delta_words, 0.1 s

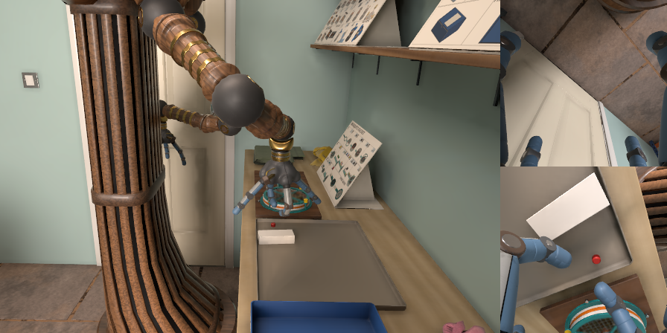R 105 535 1160, 0 100 0, -32 0 95, 47, tips 0 -33 163, 146 0 158, 0 33 163, -146 0 158. L -441 610 1897, 0 100 0, -1 0 -100, 195, tips 0 110 179, 110 0 179, 0 -110 179, -110 0 179. Base. Camera 611, 1 31 95, 100 -2 0

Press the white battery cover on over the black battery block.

R left 6 down 5 near 47 cw 8 close 1t500500500i500500500m500500500r500500500 L right 0 tipaway 0 B500500500
